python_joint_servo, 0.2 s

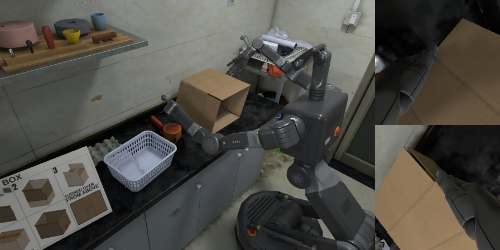R joints 91 37 -49 66 94 -84 109, 663 -169 284, 11 97 -24, 39 -26 -88, 19, tips 56 104 75, 26 141 100, 3 133 119, -18 144 99, -39 121 88. L joints 65 21 -15 53 75 -90 87, 672 161 105, 2 -100 -6, -31 -7 95, 15, tips 55 -104 75, 26 -141 100, 2 -128 122, -18 -139 104, -39 -122 87. Torso joints 180. Base. Camera -245 1065 934, 58 -56 -60, -68 -73 2
right.servo_j([1.592, 0.642, -0.847, 1.159, 1.643, -1.473, 1.896])
right.gripper.move(0.019)
right.move_thumb(0.056, 0.104, 0.075)
right.move_index(0.026, 0.141, 0.100)
right.move_middle(0.003, 0.133, 0.119)
right.move_ring(-0.018, 0.144, 0.099)
right.move_little(-0.039, 0.121, 0.088)
left.servo_j([1.143, 0.363, -0.265, 0.924, 1.306, -1.565, 1.527])
left.gripper.move(0.015)
left.move_thumb(0.055, -0.104, 0.075)
left.move_index(0.026, -0.141, 0.100)
left.move_middle(0.002, -0.128, 0.122)
left.move_ring(-0.018, -0.139, 0.104)
left.move_little(-0.039, -0.122, 0.087)
torso.move(0.180)
base.move(0.000, 0.000, 0.000)

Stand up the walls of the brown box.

right.servo_j([1.583, 0.641, -0.839, 1.153, 1.657, -1.470, 1.885])
right.gripper.move(0.020)
right.move_thumb(0.056, 0.103, 0.075)
right.move_index(0.027, 0.143, 0.097)
right.move_middle(0.002, 0.136, 0.117)
right.move_ring(-0.018, 0.145, 0.097)
right.move_little(-0.040, 0.123, 0.084)
left.servo_j([1.140, 0.358, -0.253, 0.910, 1.322, -1.565, 1.514])
left.gripper.move(0.016)
left.move_thumb(0.056, -0.104, 0.074)
left.move_index(0.027, -0.144, 0.097)
left.move_middle(0.003, -0.130, 0.121)
left.move_ring(-0.018, -0.142, 0.101)
left.move_little(-0.040, -0.123, 0.084)
